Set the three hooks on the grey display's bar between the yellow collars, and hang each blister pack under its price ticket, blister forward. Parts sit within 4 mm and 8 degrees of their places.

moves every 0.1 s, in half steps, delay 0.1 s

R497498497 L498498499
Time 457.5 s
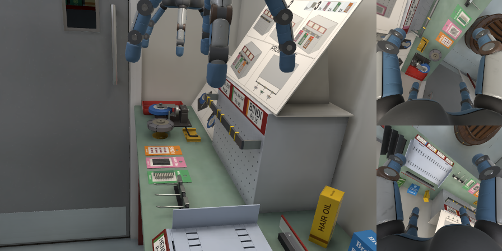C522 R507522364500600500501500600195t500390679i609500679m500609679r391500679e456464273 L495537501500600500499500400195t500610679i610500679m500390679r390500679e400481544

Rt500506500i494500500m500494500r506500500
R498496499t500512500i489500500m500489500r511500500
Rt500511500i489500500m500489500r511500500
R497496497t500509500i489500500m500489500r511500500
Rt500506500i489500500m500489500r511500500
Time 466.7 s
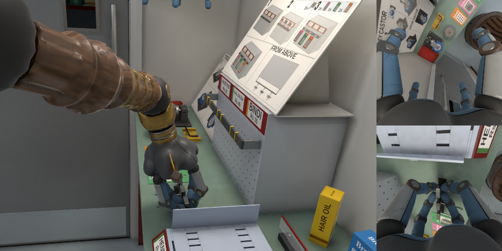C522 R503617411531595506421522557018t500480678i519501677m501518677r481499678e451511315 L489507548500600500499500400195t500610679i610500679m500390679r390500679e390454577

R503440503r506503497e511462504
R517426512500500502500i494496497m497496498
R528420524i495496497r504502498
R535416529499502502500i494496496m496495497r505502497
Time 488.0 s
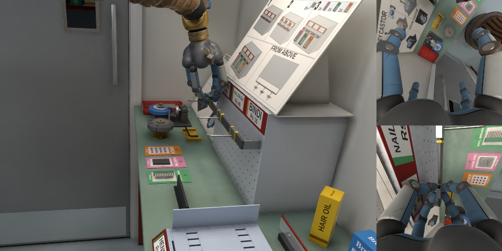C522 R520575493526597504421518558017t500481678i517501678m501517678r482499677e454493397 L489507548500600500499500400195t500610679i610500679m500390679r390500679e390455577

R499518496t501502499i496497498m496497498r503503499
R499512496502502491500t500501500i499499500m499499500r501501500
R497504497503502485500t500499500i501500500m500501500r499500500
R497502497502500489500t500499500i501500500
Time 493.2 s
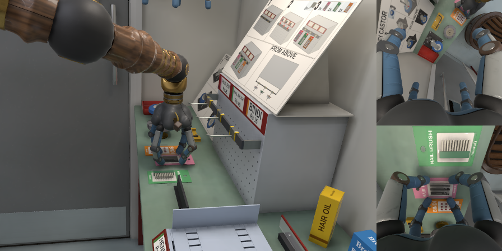C522 R491620478500600500419500558071t500455678i545499678m499545678r454501678e452518386 L489507548500600500499500400195t500610679i610500679m500390679r390500679e390454577

R494460501502500481500
R492466502504500472500e514470480
R489476505506498466500
R489480505506498464500
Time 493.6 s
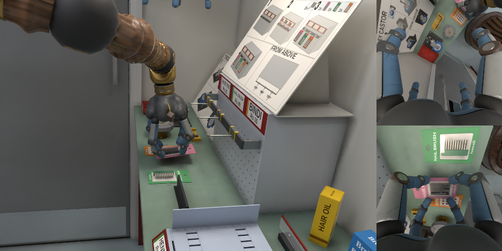C522 R491613479517599502420513558071t500455678i545499678m499545678r454501678e455513381 L489507548500600500499500400195t500610679i610500679m500390679r390500679e390454577

R487482507506500466500i493503498m502492497r507497498
R491480504506500466500
R491482504506500466500e502488508
R489482505506500464500
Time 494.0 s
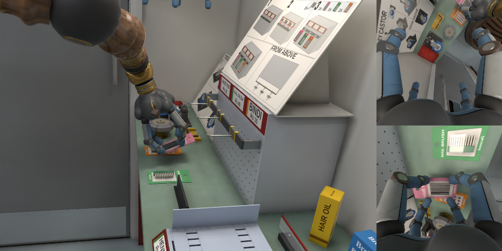C522 R490609481543590507425531559071t500454678i545499678m499545678r454500678e457509377 L489507548500600500499500400195t500610679i610500679m500390679r390500679e390454577

R489482507506500464500
R489482507506500464500
R491482504506500464500
R489482505506500464500
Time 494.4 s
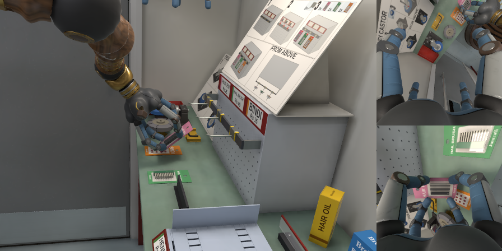C522 R489605482565575511436547560071t500454678i545500678m499545678r454500678e457508380 L489507548500600500499500400195t500610679i610500679m500390679r390500679e390454577

R491484504506500464500m503493498r507496498e488512536
R491484506506500464500e486510538
R491482506506500464500
R491484504506500464500
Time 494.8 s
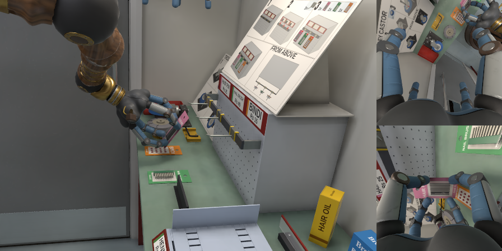C522 R488601484583554515450559563071t500454678i545500678m499545678r454500678e455510386 L489507548500600500499500400195t500610679i610500679m500390679r390500679e390454577

R493484504506500464500
R493484506506500464500
R495484505506500464500
R501488506504500466500e475522545
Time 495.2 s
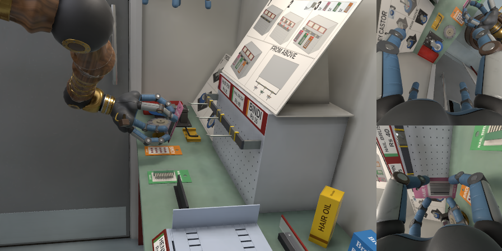C522 R487596486594529517467568566071t500454678i545500678m499545678r454500678e451515393 L489507548500600500499500400195t500610679i610500679m500390679r390500679e390454577

R512492506503500470500
R519494504503500479500
R521496501503500487500
R512496499
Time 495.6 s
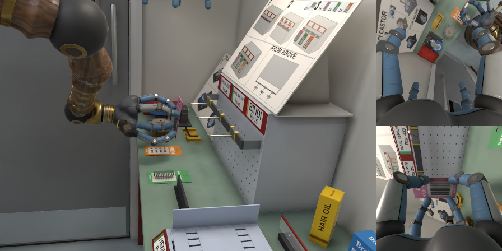C522 R491595487598510517480571568071t500454678i545500678m499545678r454500678e447518400 L489507548500600500499500400195t500610679i610500679m500390679r390500679e390454577

R502498500
R500498498
hold
hold
R506498499
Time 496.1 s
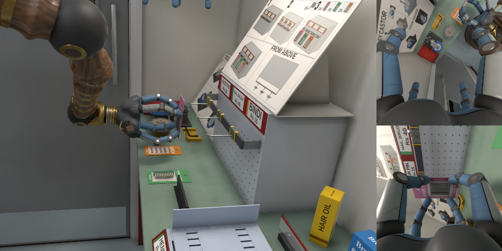C522 R492594488598509518481571568071t500454678i545500678m499545678r454500678e446519400 L489507548500600500499500400195t500610679i610500679m500390679r390500679e390454577

R516498498e500512490
R520498499i493504498m504493498e500516484
R521502501502498500500e498518490
R523502501501498498500e497512497
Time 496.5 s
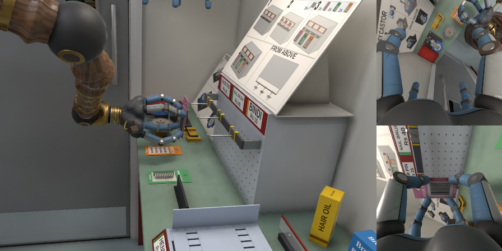C522 R496595488598509518481571568071t500454678i545500678m499545678r454500678e447521398 L489507548500600500499500400195t500610679i610500679m500390679r390500679e390454577

R523504503501500496500
R525504502501500494500
R525504502502500491500
R523502501502500491500
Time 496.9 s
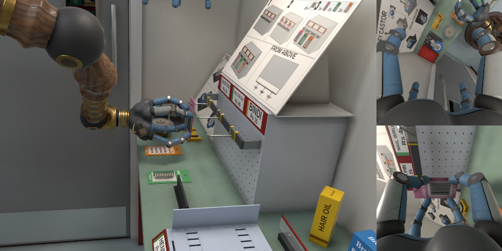C522 R502596489598505518484571569071t500454678i545500678m499545678r454500678e446523398 L489507548500600500499500400195t500610679i610500679m500390679r390500679e390454577

R517502502e490520500
R508502500e494520491
R501504498e494522491
R500502498
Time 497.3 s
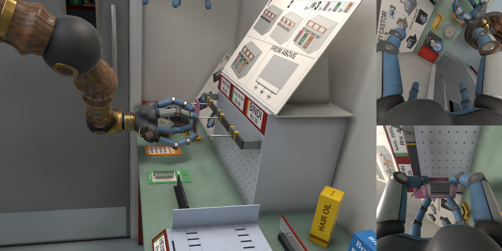C522 R505597490598502518486571569071t500454678i545500678m499545678r454500678e444527398 L489507548500600500499500400195t500610679i610500679m500390679r390500679e390454577

hold
hold
Rt500504499i495503499m504495499r506497499
R497500497500500500500t500501500i498501500m501498500r502499500
Rt500499500i501500500m500501500r499500500
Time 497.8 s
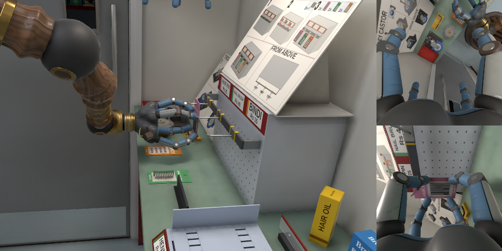C522 R506597490598502518486571569071t500454678i546500678m499545678r454500678e444528397 L489507548500600500499500400195t500610679i610500679m500390679r390500679e390454577

Rt500499500i501500500m500501500r499500500
Rt500498500i502501500m501502500r498500500
Rt500498500i503501500m501503500r498500500
Rt500497500i503501500m501503500r497500500
hold
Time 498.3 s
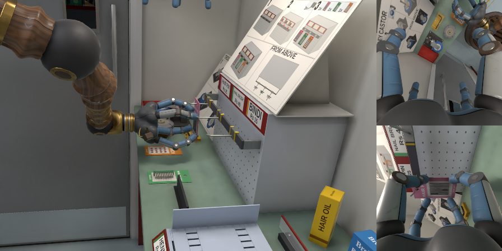C522 R506597490598502518486571569077t500451679i548499679m499547679r451500678e444528397 L489507548500600500499500400195t500610679i610500679m500390679r390500679e390454577

Ri502500500m500502500r499500500
Rm500502500
Rt500499500i502500500r499500500
R487496497
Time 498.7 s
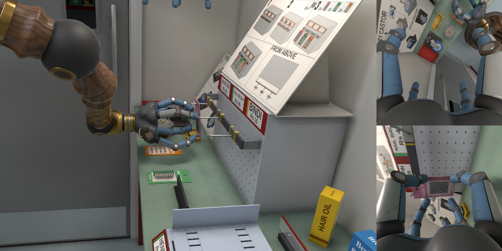C522 R506597489598502518486571569081t500449679i550500679m499550679r449500679e444528397 L489507548500600500499500400195t500610679i610500679m500390679r390500679e390454577

R472494494t500499500m501502500
R451494491499500504500r499500500
R436494490498500511500
R450496495497500521500
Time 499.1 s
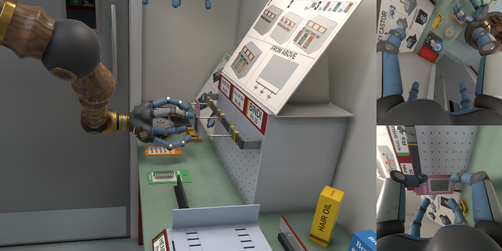C522 R500597489598504518485571569084t500448679i552500679m500552679r448500679e444528396 L489507548500600500499500400195t500610679i610500679m500390679r390500679e390454577

R476502502495500530500e515478486
R489504507494500534500
R489506507494500536500
R489506505494500536500
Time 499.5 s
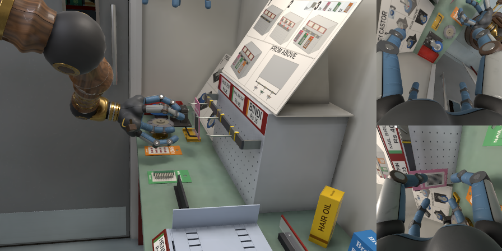C522 R493598489595524518470569566085t500448679i552500679m500552679r448500679e448524392 L489507548500600500499500400195t500610679i610500679m500390679r390500679e390454577

R489504505494500536500
R489504505494500536500
R489506507494500536500e510482491
R489508507494500536500
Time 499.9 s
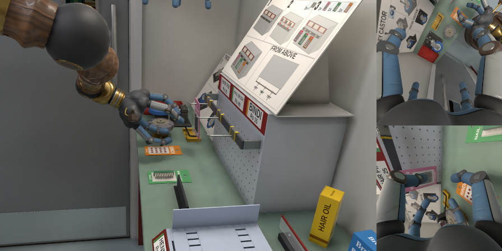C522 R490601490585550516452561563085t500448679i552500679m500553679r448500679e451521387 L489507548500600500499500400195t500610679i610500679m500390679r390500679e390454577

R491506506494500536500
R491506506494500538500
R489506505494500538500
R491506504494500536500
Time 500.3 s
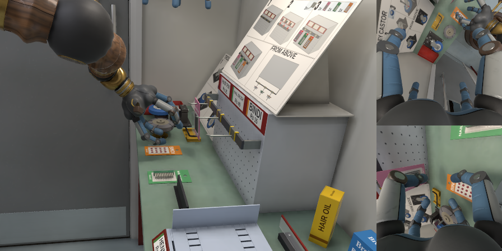C522 R488604492568572512437549561085t500448679i552500679m500553679r448500679e452518386 L489507548500600500499500400195t500610679i610500679m500390679r390500679e390454577

R491508506494500536500
R491508506494500536500
R491508504494500536500e495496522
R491508504494500536500
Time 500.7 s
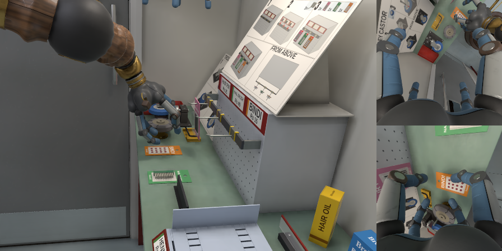C522 R485606494545589508426533559085t500448679i552500679m500553679r448500679e452518386 L489507548500600500499500400195t500610679i610500679m500390679r390500679e390454577

R491508506494500536500
R491508506494500536500
R491510506494500536500
R493518504495502532500
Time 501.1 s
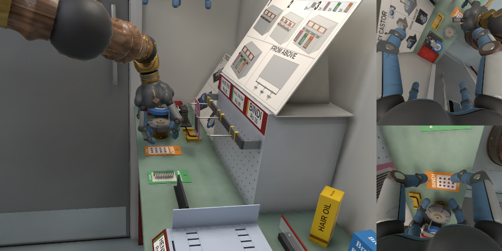C522 R483609495519598504419514557085t500448679i552500679m500553679r448500679e450518392 L489507548500600500499500400195t500610679i610500679m500390679r390500679e390454577

R492526502496502526500
R494526499497500513500
R495524497
R497512497
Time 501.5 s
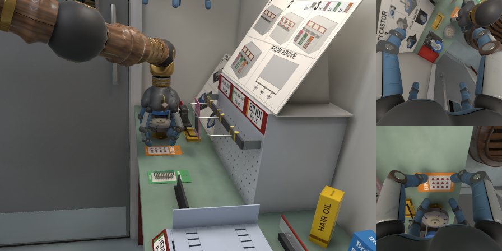C522 R481614496500600500418500558085t500448679i552500679m500553679r448500679e446520400 L489507548500600500499500400195t500610679i610500679m500390679r390500679e390454577

R499502496
hold
hold
R498508499500500500500
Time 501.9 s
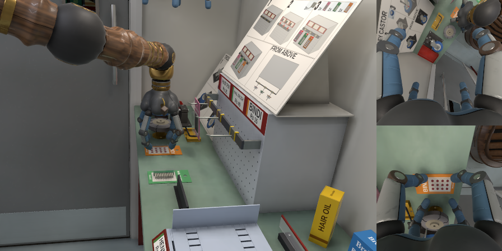C522 R481616496500600500418500558085t500448679i552500679m500553679r448500679e445522400 L489507548500600500499500400195t500610679i610500679m500390679r390500679e390454577

R495518497
R495524497
R497522497
R497512497
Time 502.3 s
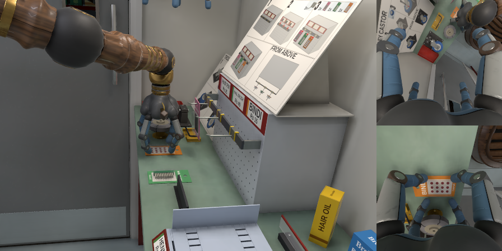C522 R481621496500600500418500558085t500448679i552500679m500553679r448500679e444523401 L489507548500600500499500400195t500610679i610500679m500390679r390500679e390454577

hold
hold
Rt500506500i495500500m500495500r505500500
Rt500511500i489500500m500490500r510500500
Rt500507500m500489500r511500500
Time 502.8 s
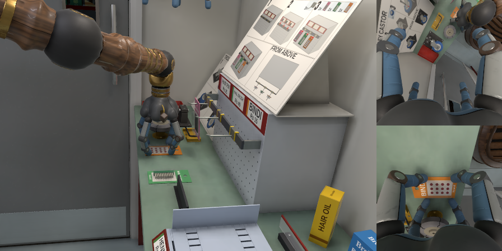C522 R481622496500600500418500558083t500449679i551500679m500552678r449500678e444524401 L489507548500600500499500400195t500610679i610500679m500390679r390500679e390454577

Rt500500499i499500499m500499499r501500499
R496500499t500503497i496501497m500496497r504500497
hold
Rt500507498i493501498m500492498r508499498
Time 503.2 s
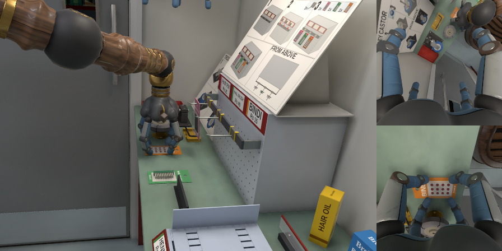C522 R481622496500600500418500558075t500453678i546499678m500547678r453500678e444524401 L489507548500600500499500400195t500610679i610500679m500390679r390500679e390454577

Rt500506499m501493499
hold
Rr507498499
Ri494502499
hold
R497496497
R497486497
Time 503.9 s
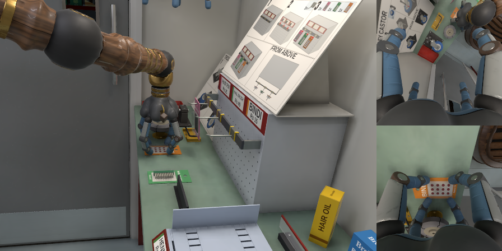C522 R481622496500600500418500558072t500455678i545499678m499546678r454501678e444524401 L489507548500600500499500400195t500610679i610500679m500390679r390500679e390454577

R499474496m502493498r507497498e505484503
R502466481502500491500e522478472
R504462462504500481500e533486439
R506466445504500472500e533492421
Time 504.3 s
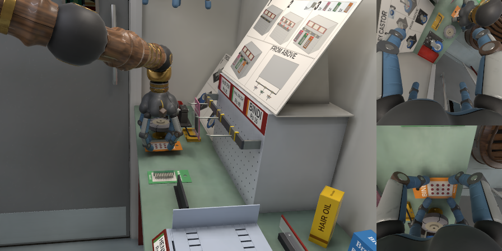C522 R481617494505600501418504558072t500455678i545499678m499546678r454501678e447521397 L489507548500600500499500400195t500610679i610500679m500390679r390500679e390454577

R508476437505500468500e528494418
R509482434506500466500e524492418
R509482434506500466500r507496498
R507482435504500466500
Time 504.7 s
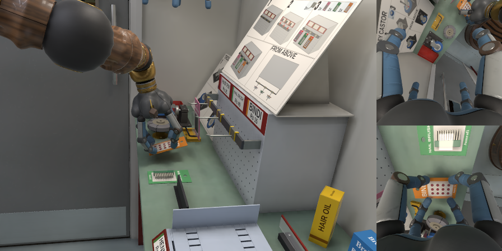C522 R484611480530595505422521558072t500455678i545499678m499546678r454501678e454519377 L489507548500600500499500400195t500610679i610500679m500390679r390500679e390454577

R507482435504500464500
R509482434506500464500m503494499
R509482434506500466500
R509484434504500466500e503496450
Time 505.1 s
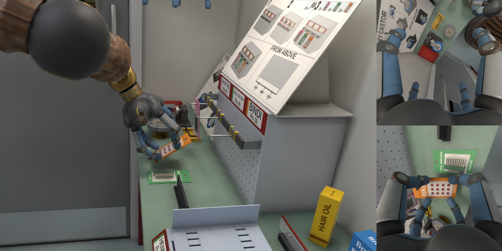C522 R488607466554583510430539560072t500455678i545499678m499546678r454500678e456519361 L489507548500600500499500400195t500610679i610500679m500390679r390500679e390454577

R509484434504500464500e500496457
R510484436506500464500e498502455
R510484436506500464500e496504458
R511484434506502464500i494503498m503494498r507495498
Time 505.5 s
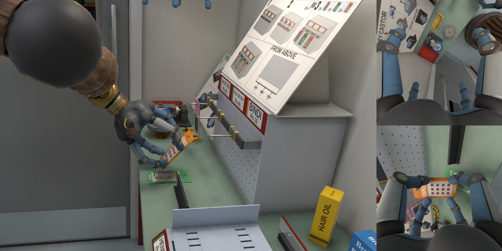C522 R491603452574565514442553562072t500455678i545499678m500546678r454500678e457518349 L489507548500600500499500400195t500610679i610500679m500390679r390500679e390454577

R511484434506502464500
R511486434504500464500
R512484436504500462500
R512484436506502462500
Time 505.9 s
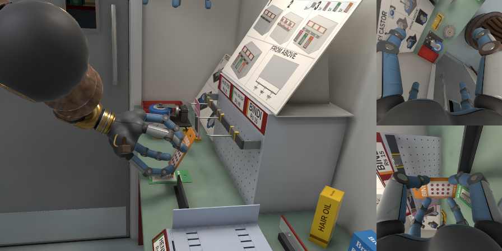C522 R494599438589542516458564564072t500454678i545499678m500546678r454500678e455519339 L489507548500600500499500400195t500610679i610500679m500390679r390500679e390454577

R512486438506502464500
R521488448505500468500e486522475
R526492463505500470500e480536474
R527496482503502479500e480538484
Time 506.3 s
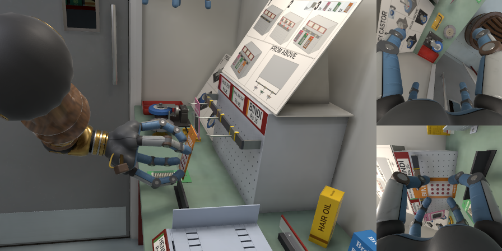C522 R499595427597518517475570567072t500454678i545499678m500546678r454500678e453523332 L489507548500600500499500400195t500610679i610500679m500390679r390500679e390454577

R522500497501500487500e485530495
R513498501501500494500
hold
R498498499
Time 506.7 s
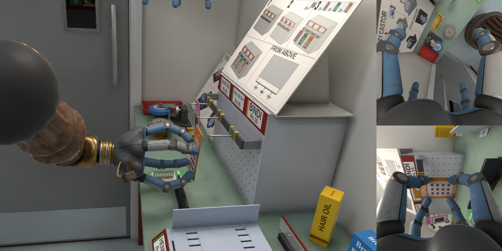C522 R503594426598509517481571568072t500454678i545499678m500546678r454500678e449528329 L489507548500600500499500400195t500610679i610500679m500390679r390500679e390454577

Rm504494498
R500498498
R507496496502498500500
R518496496502496500500
R520498499
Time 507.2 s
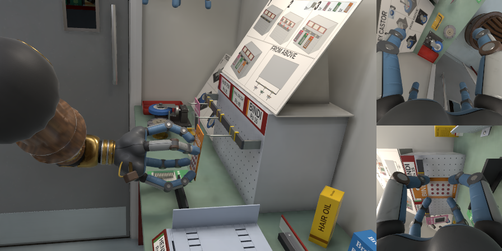C522 R504594426598509518481570569072t500454678i545499678m500546678r454500678e450528329 L489507548500600500499500400195t500610679i610500679m500390679r390500679e390454577

R521502501
R521504503501498498500
R524506505501498496500
R525506502501500494500
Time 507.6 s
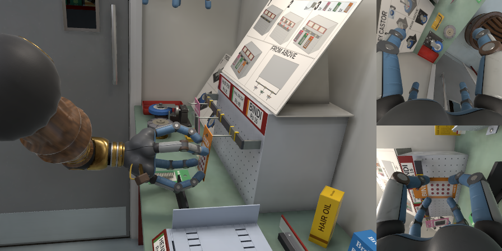C522 R510595427598508520481570569072t500454678i545499678m500546678r454500678e450527329 L489507548500600500499500400195t500610679i610500679m500390679r390500679e390454577

R525504502502500491500
R523502501
R516502500501500496500
R510502500
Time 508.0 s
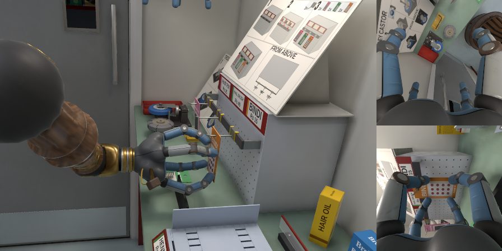C522 R515596427598503520484570569072t500454678i545499678m500546678r454500678e450529332 L489507548500600500499500400195t500610679i610500679m500390679r390500679e390454577

R502502500
R500500498
R498500499
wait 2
Rt500502499i497501499m503497499r504498499
Rt500501500i500501500m500500501r500501500
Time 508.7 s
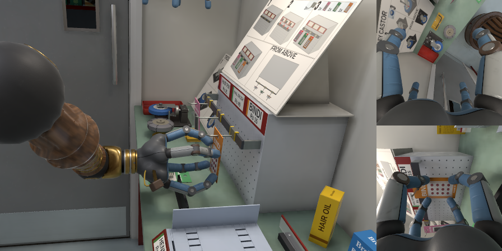C522 R516597428598502520485570569072t500454678i545498678m500545678r454500678e450530333 L489507548500600500499500400195t500610679i610500679m500390679r390500679e390454577

Rt500499500i501500500m500501500r499500500
Rt500499500i502501500m500502500r498500500
Rt500498500i503501500m501503500r498499500
Rt500497500i503501500m501503500r497499500
Rt500497500i503500500m501503500
hold
